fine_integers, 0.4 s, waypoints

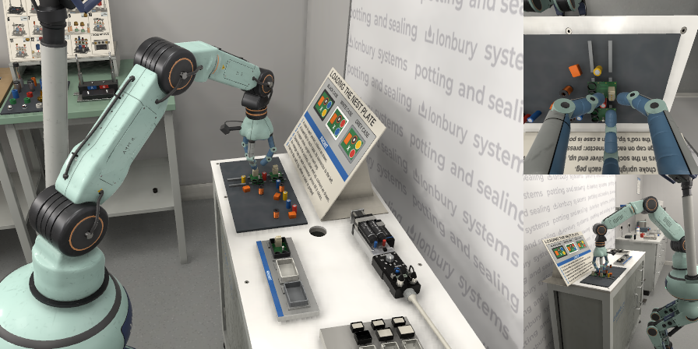R 425 364 64, -1 -1 -100, 51 86 -1, 22, tips 0 -19 147, 17 9 147, -16 10 147. Base. Camera 185 -920 845, 17 83 -53, 98 -20 0
42504,36405,6428,-8239,-30256,120,2203,0,-1872,14653,1669,950,14680,-1635,990,14658,0,0,0

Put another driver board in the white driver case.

42542,36497,6021,-8301,-30245,32,2180,0,-2020,14654,1767,993,14682,-1719,1035,14652,-13,19,-1
